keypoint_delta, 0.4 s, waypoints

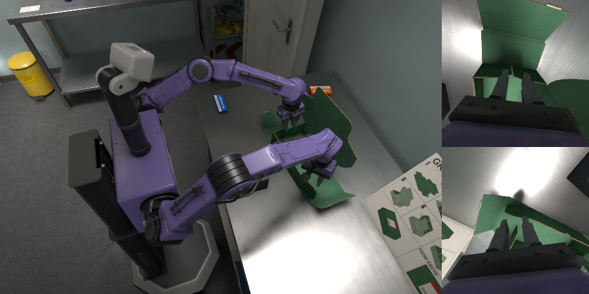R 305 876 520, 8 100 3, -85 5 53, 30. L 266 915 805, 11 99 4, 93 -12 35, 30. Base. Camera 1891, -2 80 61, 100 2 0

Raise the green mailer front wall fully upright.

R470515473473502479517497517 L504520498506499501497501498 B500500500
